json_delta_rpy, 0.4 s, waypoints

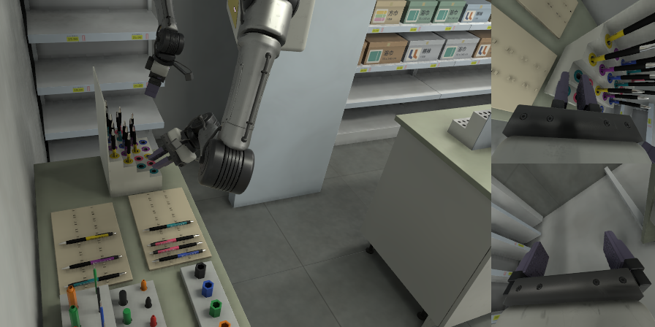R 303 -221 143, 31 -4 -95, 13 99 0, 94. L 281 167 108, 81 11 -58, 46 -72 52, 17. Base. Camera 249 1186 871, -17 -79 -59, -98 12 12

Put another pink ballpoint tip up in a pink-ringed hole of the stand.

{"right": {"position": {"x": 0.1, "y": 0.2, "z": 0.0}}, "left": {"position": {"x": -20.4, "y": 57.1, "z": -15.0}, "rotation": {"roll": -24.4, "pitch": 12.6, "yaw": 25.0}}}
